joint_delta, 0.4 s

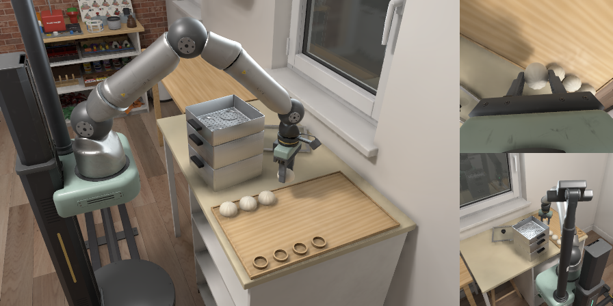R joints 27 45 9 90 -9 45 39, 581 -200 97, 1 0 -100, -79 -61 0, 49. Torso joints 494. Base. Camera 52 -1066 837, 30 78 -55, 93 -37 -1

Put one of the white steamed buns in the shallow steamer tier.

R518397535520505591486499 T499
